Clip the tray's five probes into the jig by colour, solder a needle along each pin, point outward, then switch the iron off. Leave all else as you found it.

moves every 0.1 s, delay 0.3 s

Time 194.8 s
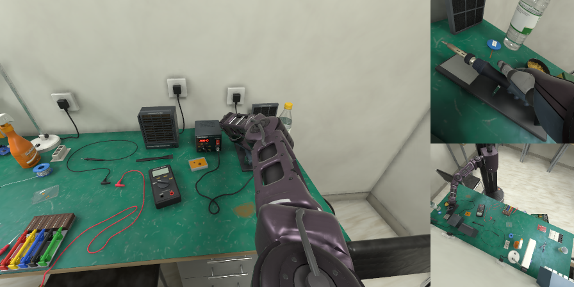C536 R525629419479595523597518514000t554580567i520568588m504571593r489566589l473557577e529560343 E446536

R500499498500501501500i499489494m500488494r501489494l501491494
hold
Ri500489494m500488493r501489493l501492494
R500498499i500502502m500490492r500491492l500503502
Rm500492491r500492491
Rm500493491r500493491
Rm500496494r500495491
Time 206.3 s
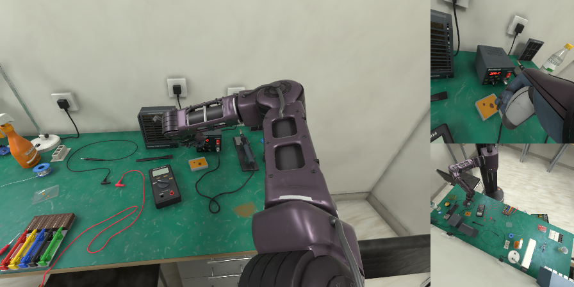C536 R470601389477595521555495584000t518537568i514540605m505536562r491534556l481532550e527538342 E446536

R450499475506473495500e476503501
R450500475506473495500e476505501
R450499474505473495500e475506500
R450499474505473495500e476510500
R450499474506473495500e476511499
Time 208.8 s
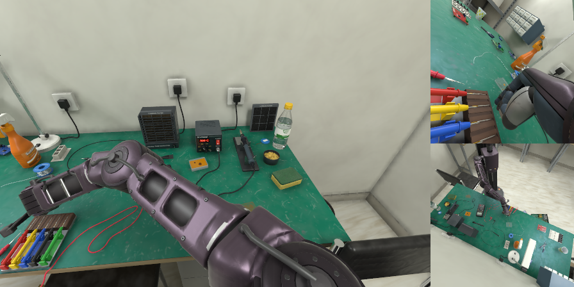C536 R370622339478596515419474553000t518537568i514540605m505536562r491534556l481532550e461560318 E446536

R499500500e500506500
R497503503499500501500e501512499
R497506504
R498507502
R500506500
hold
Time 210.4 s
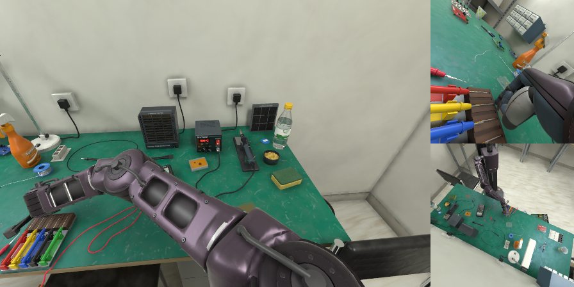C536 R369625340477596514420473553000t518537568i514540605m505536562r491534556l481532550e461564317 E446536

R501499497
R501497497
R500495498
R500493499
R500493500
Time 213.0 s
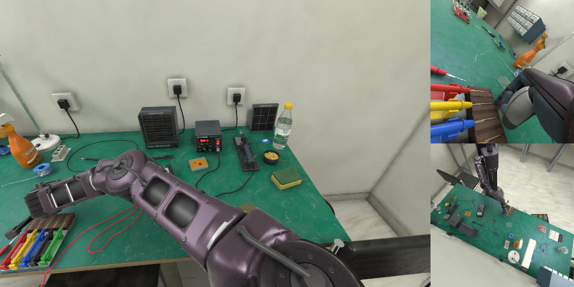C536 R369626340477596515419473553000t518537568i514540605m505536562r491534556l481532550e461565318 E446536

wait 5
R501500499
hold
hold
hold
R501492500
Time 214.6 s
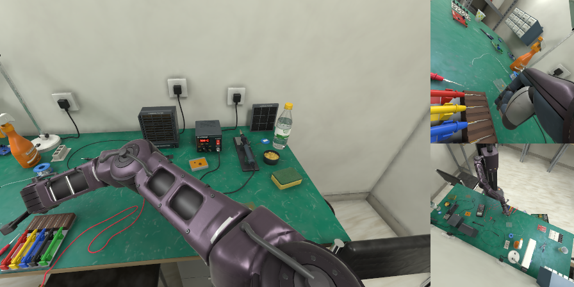C536 R372617340477596515419473553000t518537568i514540605m505536562r491534556l481532550e465559323 E446536

R502495500
hold
hold
hold
Rt501502501i499505501m500500501
Rt511511505i498526504m500499512r500499505l500500501
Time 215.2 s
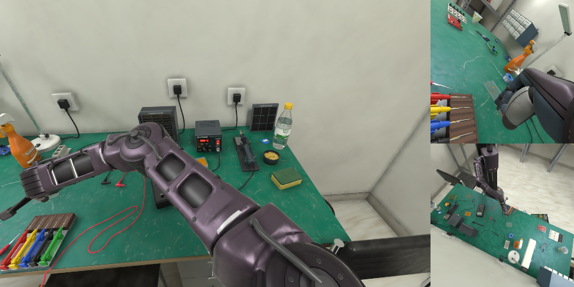C536 R374611342478596515419474553000t518537568i514540605m505536562r491534556l481532550e468554325 E446536

Rt522524507i501554497m498524538r499507528l500499511
Rt526534502i504568481m498568537r496542545l493518533
Rt520536492i507552476m499586513r494579527l486554531
Rt509529486i508528481m501566489r495581498l485567511
Rt501518487m501530484r497551480l490553489
Rt501508491m500508494l498520489
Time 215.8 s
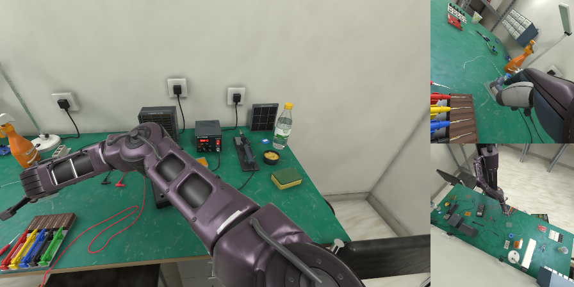C536 R374611342478596515419474553013t543564576i515601598m503577607r489553596l479538575e468554325 E446536

Rt500502498i500486508m500494504r500500499l500507494
Rt502497502i498466510m500473511r501484509l501495503
Rt501497504i498457504m500456506r503463510l504479508
Rt503495505i499468496m500458497r503454501l506466505
Rt504496503m500475494r502465493l505467498
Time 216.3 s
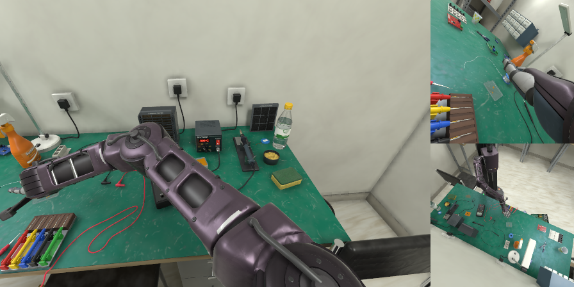C536 R374611342478596515419474553009t550586562i521602594m504614597r486615589l467599575e468554325 E446536

Ri500494497
Ri500496497m500496498
Rr500498499l501496498
R505496501l501498499
R512491505
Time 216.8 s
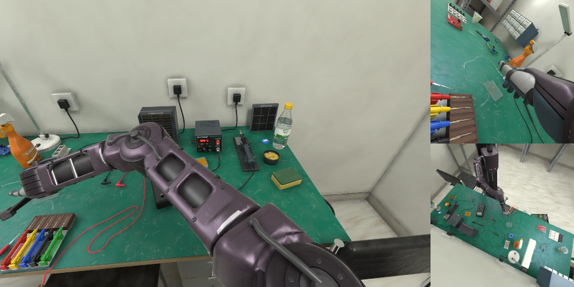C536 R374611342478596515419474553000t554581567i520569589m504572595r489567589l473560578e468554325 E446536

R523484511e522484516
R534479515
R542477519499503501500
R546480522498508502500
R548485523497514502500e542490518
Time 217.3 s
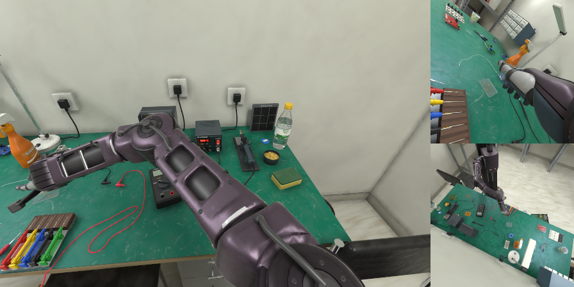C536 R383605346478596515419473552000t554581567i520567588m504571593r489566589l474558577e476549331 E446536

R550491523496520503500e541494515
R551495524495525504500e538497512
R552498525494528505500
R553499525493530506500
R552500525494530506500
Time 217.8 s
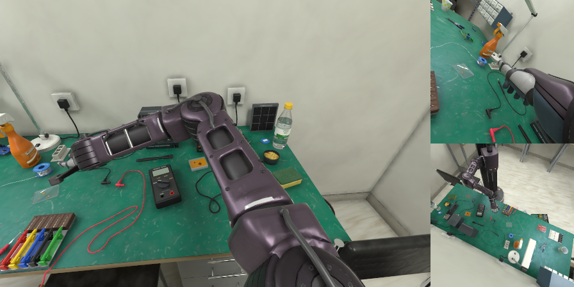C536 R407599358476596516438473573000t554581567i520567588m504571593r489566589l474558577e497545340 E446536

R552500525494530505500e530503504
R552500525494530505500e529500502
R552500525494530505500
R552500525494530505500e527499500
R552500525494530505500e525496499
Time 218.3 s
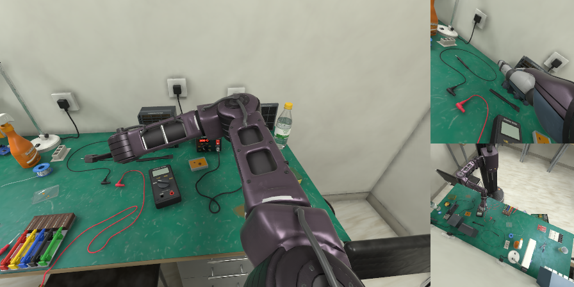C536 R433598371475595517486479597000t554581567i520567588m504571593r489566589l474558577e514546343 E446536

R551500524494530505500e523493498
R552500524494530505500e522493497
R552499525494530505500e520490496
R551499525494529505500e517490496
R551499525494529506500e517489495
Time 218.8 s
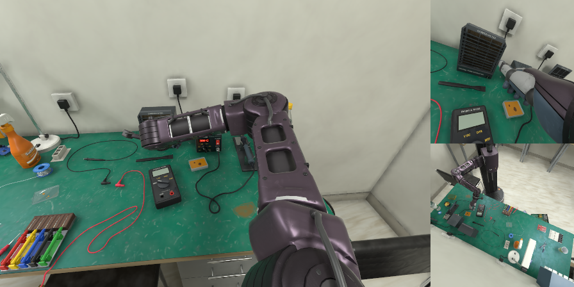C536 R457599383475595520533489594000t554581567i520567588m504571593r489566589l474558577e525546343 E446536

R552500525494529506500e513491496
R552499525494530505500e511493496
R551499524494529505500e507496498
R550500524494528505500e504498499
R550502524495526504500e502502500
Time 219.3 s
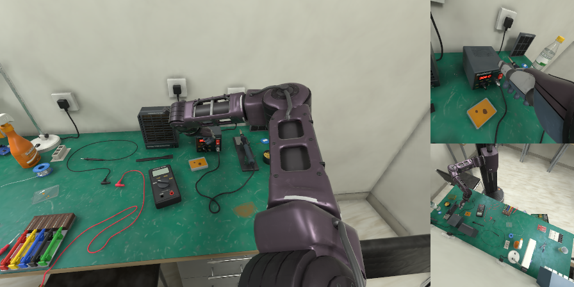C536 R483599397476595522575504565000t554581567i520567588m504571593r489566589l474558577e534541341 E446536

R549506524496523504500e502509501
R547512523497519503500e501518503
R545518521497514502500e499519503
R543524520498509501500e497521503
R539527519e496522503
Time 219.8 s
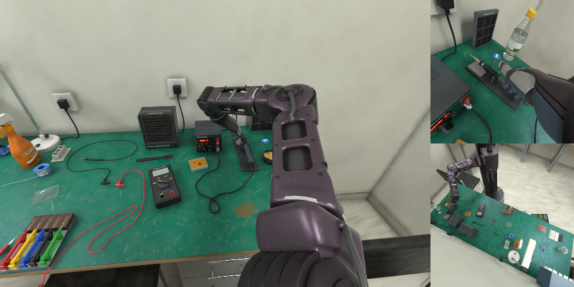C536 R509601409478595523596517524000t554581567i520567588m504571593r489566589l474558577e537541340 E446536

R533525515e495521504
R524519511e495517502
R514511506e494511502
R506504502501501500500
R501500499
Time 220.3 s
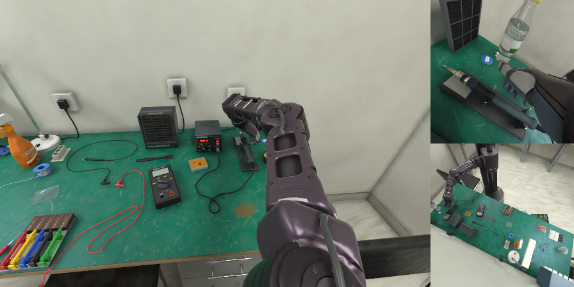C536 R530614420478595523597519513000t554581567i520567588m504571593r489566589l474558577e535553342 E446536

hold
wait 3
R499499498
R498499498
hold
hold
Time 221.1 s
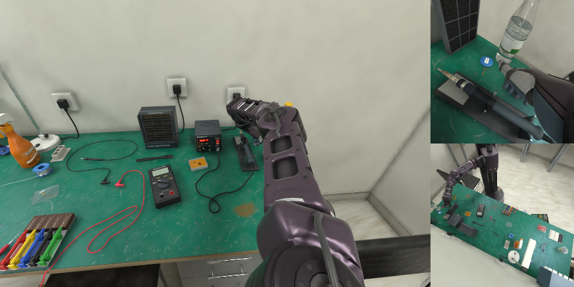C536 R531615421479595524597519513000t554581567i520567588m504571593r489566589l474558577e534553342 E446536

hold
R500508497
R499516497
R499522496499499500500
R498523496
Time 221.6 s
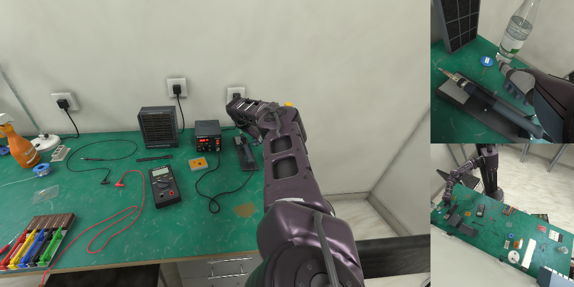C536 R531615420479595524597519513000t554581567i520567588m504571593r489566589l474558577e534553342 E446536

R497520496
R494514497
R492509498
R491506498
R491504498
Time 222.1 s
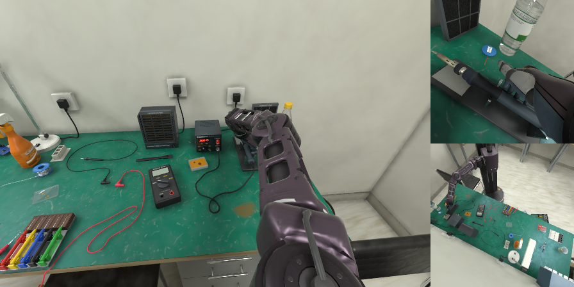C536 R530626419478595522597519513000t554581567i520567588m504571593r489566589l474558577e532558342 E446536

R491501498
R494500498
hold
hold
hold
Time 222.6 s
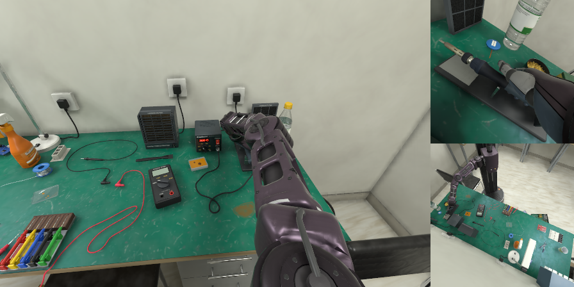C536 R526629419478595523597519513000t554581567i520567588m504571593r489566589l474558577e528560343 E446536

hold
R500499499500501499500i499489494r501488494l501491494
R500498499
Ri499490494r501489493l501492494
R500498498501500500500i500503502r500491492l500503503
Rr500492491
Rr500493491
Rr500495491
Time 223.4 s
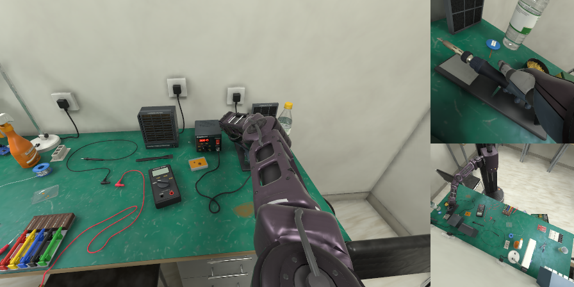C536 R525629419479595523598518512000t554581567i519556582m504570593r490553581l475549571e528560343 E446536

Rr500495491
R502498499i500497498m500494496r500500499l500497498
R503498499t499500500i500496498m500493495r500499499
R503497498t497501500i500496497m500493496r500499498l500497498
R503495498t496502500i500495497m500494497r500499498l500497498
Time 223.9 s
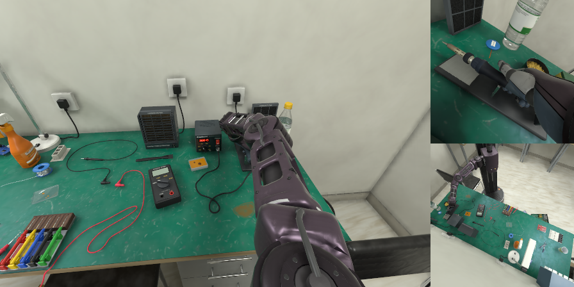C536 R525629419479595523598518513000t554581567i519562586m504570593r490544568l474554575e528560343 E446536

R504494499t496502499i500495496m500494496r500499497l500497498
R504493499t496502499i500495496m500494496r500499497l501497498
R503491499i500496497m500495497l501498498
R503490498t497501500i500497497m500496497r500499497
R503490498i500497497m500497497l500499499
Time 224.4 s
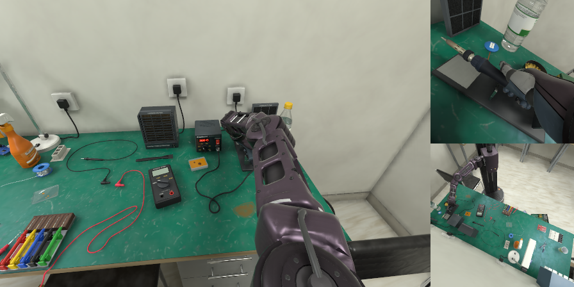C536 R527627419479595523598518513000t550583566i519555581m504559586r490542566l474549572e530559343 E446536

R503490498i500497497m500497497r500499497l500499499
R502489499i500497497m500497497
R501490499t499500500m500497497r500499497l500499499
R501492499i500497497m500497497l500499499
R500493498m500497497r500500497
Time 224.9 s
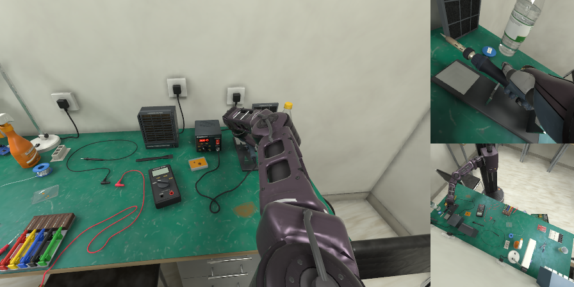C536 R529623419479595523598518513000t547584566i519551577m504554582r490540563l475547570e532557342 E446536

Ri500498497m500497497r500500497l500499499
Rt502499500i499498497m501498497l500499499
Rt504498501i499498497m501498497r500500498
Rt506497501i500498497m500498497r500500498l500499499
Rt507497502i500498497m500498497r500500498l500499499
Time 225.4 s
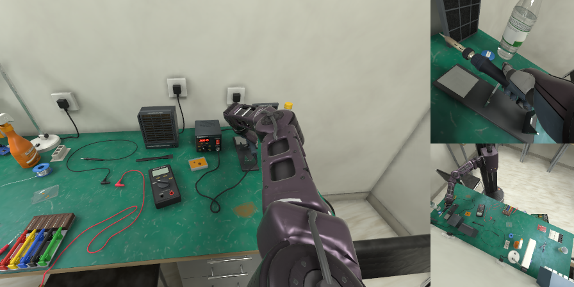C536 R529620419479595523598518513000t546584565i519547575m504549577r490538559l475546568e534556342 E446536

Ri500498497m500498497r500500498
R498494497500499500500i500498497m500498497r500500498l500499499
R496485495500497500500m500498497r500500498l500499499
R490476490500494500500i500498497m500498497r500500498
R482471485500490499500i500498497m500498497r500500498l500499499
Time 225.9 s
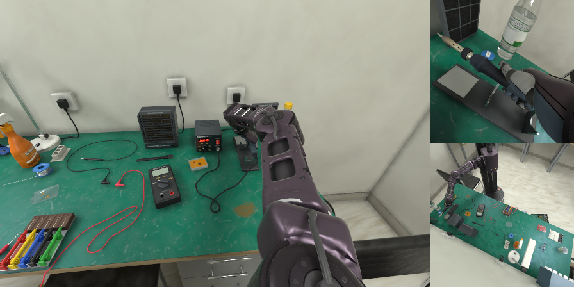C536 R529620419479595523598518513000t553581567i518543572m504547573r490537557l475544567e534556342 E446536

R471471480499486499500i500498497m500499497r500500498
R463475476498483499500i500498497m500499497r500500498l500499499e512490496
R457479474497481499500i500498497m500499497r499500498l500499499e505485497
R456481474496480499500i500499497m500499497r499500498e499480498
R456481474496480499500i500499497m500499497r500500498l500499499e494478499
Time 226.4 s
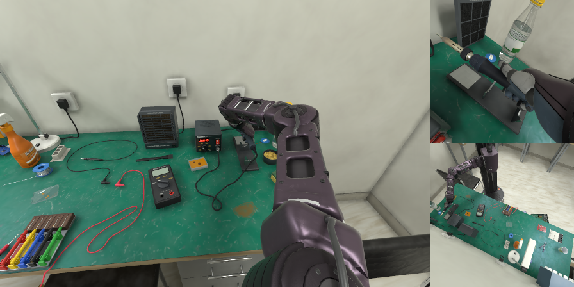C536 R520608413477595519594517528000t554581567i518540570m504544570r490535555l475543565e543550340 E446536

R457481473496481499500i500499497m500499497r500500498e492478499
R457481473497481499500i500499497m500499497r500500498l501499499e490481500
R456480474497481499500i500499497m500499497r500500498l501499499e488483500
R456481475497480499500i500499497m500499497r500500498e485483500
R456481474496480499500i500499497m500499497r500500498l500499499
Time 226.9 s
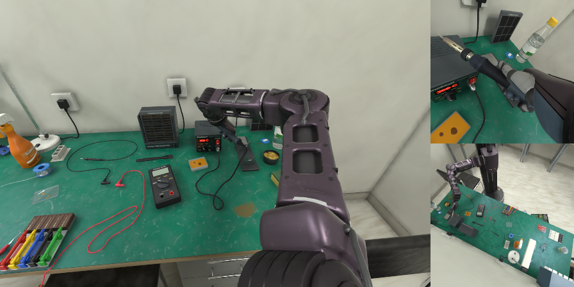C536 R500600401475597507582517555000t554581567i518538567m504542568r490534552l475542564e542542339 E446536

R456481474496481499500i500499497m500499497r500501498l500499499
R456480473497481499500i500499497m500499497r500501498
R455480474497481500500i500499497m500499497r499501498l500499499
R455481473497480500500i500499497m500499497l500499499e476484498
R456482474497480499500i500499497m500499496r499501498e474484497
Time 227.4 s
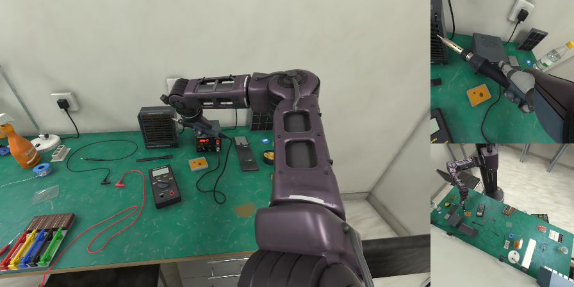C536 R476590386478597492557520580000t554581567i518536564m504539566r491533550l476540563e531532339 E446536

R457481475497481499500i500499497l500499499e473486496
R461485478497481498500i500499497r500501498l500499499e473490497
R466490482498481497500i500499497m500499496r500501498e475493497
R474497487499482495500i500499497l500499499
R480503492499482494500i500500497r500501498l500499499
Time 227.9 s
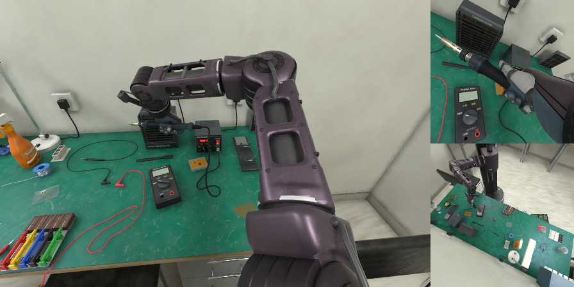C536 R454580373484597480527524593000t554581567i518534562m504538564r490532548l476539561e518524338 E446536

R483507496500482493500i500500497m500500496
R484508497500482492500i500500497m500500496r500501498l500499499
R485508496501483492500i500500497
R486508496501482492500i500500497m500500496r499501498l500499499
R485508496500482492500i500500497m500500496l500500499
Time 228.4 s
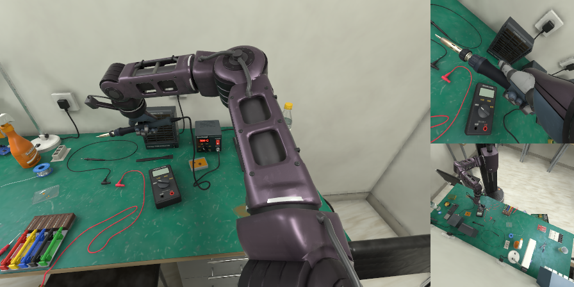C536 R442581368502597476498524597000t554581567i518533560m504536562r490532547l476538560e506525337 E446536

R485508496500482492500i500500497r499501498
R486508496501483493500i500500497m500500496l501500499
R486507496501484493500i500500497r500501498l500500499e482503495
R488506496500486494500i500500497m500500496e484503495
R491504497500490496500i500500497r500501498l500500499
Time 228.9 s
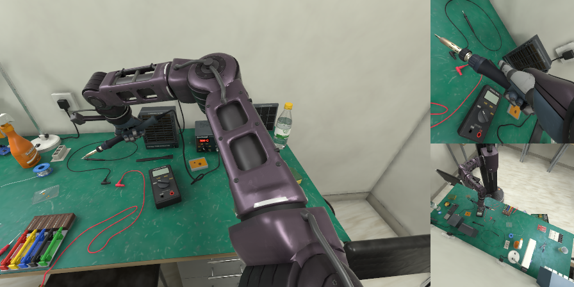C536 R435586367524595480471527592000t554581567i518533558m505535560r490531546l476537559e496528335 E446536

R496502498501494498500i500500497m500500496l500500499
Ri500500497
Ri500500497m500500496r499501498l500500499
R500499499500500500500i500500497l500500499
hold
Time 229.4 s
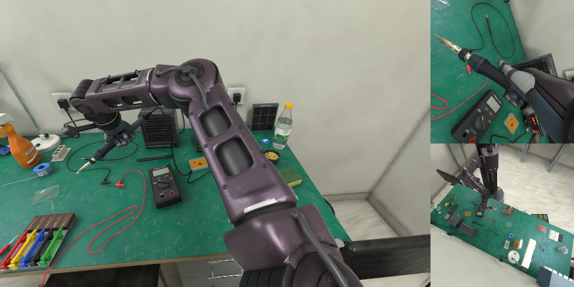C536 R431589366534593486457529586000t554581566i518532557m505533559r491531545l476537557e491529334 E446536

Ri500500497m500500496r500501498l500500499
hold
Ri500500497l500500499
Ri500500497m500500496r499501498l500500499
R501498499
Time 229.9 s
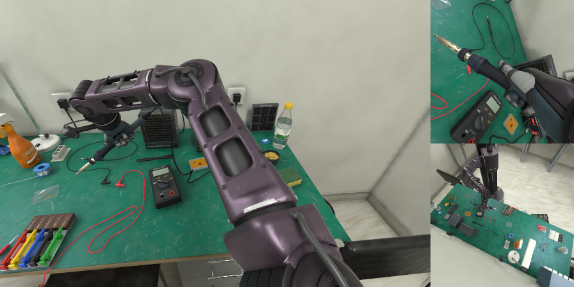C536 R431589366534593486457529585000t554581566i518531556m505532557r490531544l476537556e491529334 E446536

Ri500500497l500500499
Ri500500497m500500496
Rr500501498l500500499
Ri500500497
Rm500501496 B500501500
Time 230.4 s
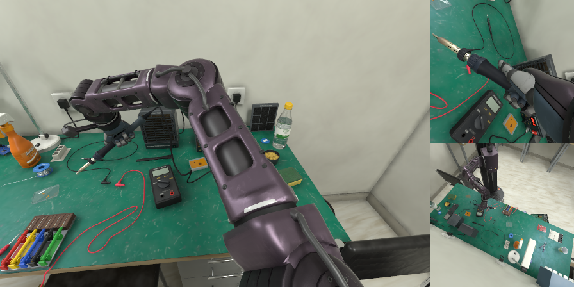C536 R431589367534593486457529585000t554581566i518531555m505531556r490531543l476537556e491529334 E446536

Ri500500497l500500499 B499510499
R500499498 B498525496
Rm500501496 B497539494
Ri500500497 B497547493
Rl500500499 B499551485
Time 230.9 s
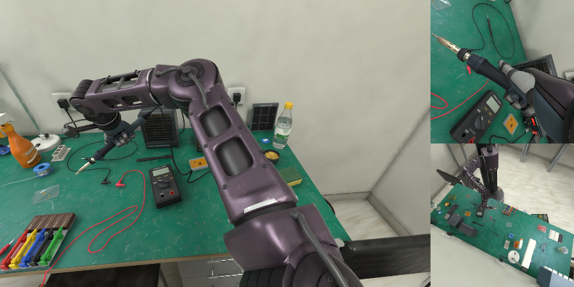C536 R431589366534593486457529585000t554581566i518530555m505530552r491531543l476536555e490529331 E446536

Rm500501497 B503547479
Ri500500497m500501497 B501526491
B499506503
R503509511 B503501502
Rr499501498 B512510495
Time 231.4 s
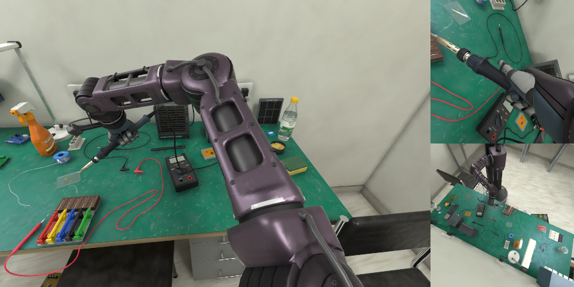C536 R438588365534593486457528586000t554581566i518530554m505530549r491530543l476536555e505527335 E446536

B522524494
R495495490 B529537493
B533545491
B537550492
R491505502 B540552492
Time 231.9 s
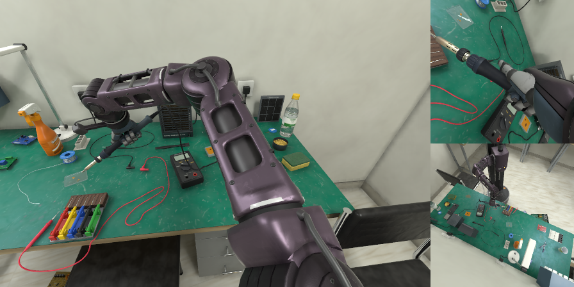C536 R435589366533593485457529585000t554581566i518530554m505530548r490530542l476536555e493527332 E446536

B539550492
B536546492
B531539493
B525532494
B518523496
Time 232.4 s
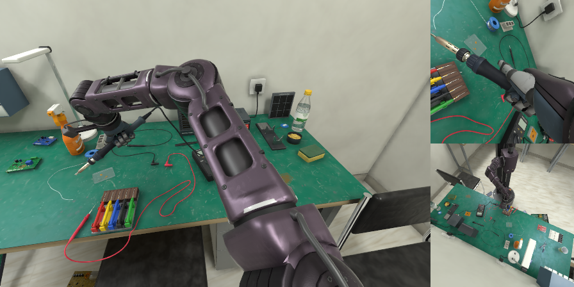C536 R432589366535593486457529585000t554581566i518530554m505530548r490530542l476536555e490529333 E446536

B509513498
hold
hold
hold
hold
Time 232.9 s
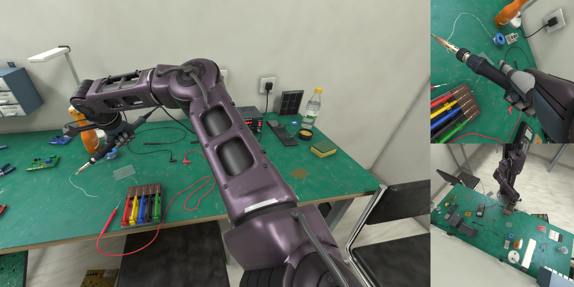C536 R432589367534593486457529585000t554581566i518530554m505530548r490530542l476536555e493529334 E446536

hold
hold
hold
hold
hold
